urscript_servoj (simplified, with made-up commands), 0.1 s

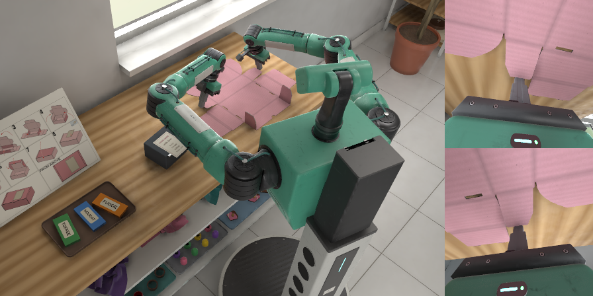R joints 93 19 -108 55 84 -84 -74, 791 -236 29, 10 -31 -95, 93 36 -2, 0. L joints 91 17 -101 74 90 -98 -12, 660 113 29, -11 29 -95, -93 -37 -1, 0. Torso joints 547. Base. Camera -606 701 1293, 59 -33 -74, -43 -90 5
right: servoj([1.6282, 0.3244, -1.8898, 0.9544, 1.4701, -1.4603, -1.2911])
right: rq_move(255)
left: servoj([1.5901, 0.2936, -1.7551, 1.2873, 1.5660, -1.7048, -0.2069])
left: rq_move(255)
set_torso([0.547])
set_base([0.000, 0.000, 0.0000])

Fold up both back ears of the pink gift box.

right: servoj([1.6464, 0.3275, -1.8779, 0.9669, 1.4818, -1.4782, -1.2939])
left: servoj([1.6138, 0.2910, -1.7543, 1.2881, 1.5879, -1.7129, -0.2074])
set_torso([0.542])
set_base([0.000, 0.000, 0.0002])
